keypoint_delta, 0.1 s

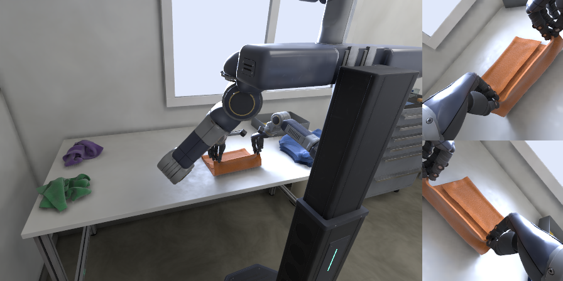R 265 602 1061, 4 100 -6, -60 7 79, 0, tips 16 41 124, 22 51 126, 6 48 125, -12 47 122, -28 49 109. L 62 600 975, 0 100 -7, 11 -7 -99, 0, tips 14 -36 125, 22 -50 126, 4 -47 125, -12 -47 122, -28 -49 109. Base. Camera 1491, 2 46 89, 100 -4 0

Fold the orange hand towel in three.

R489496524503500493503501493t505542474i496473485m499490494r500500500 L490497524502498492502499492t507452472i496526486m502512493r500500500l500500500
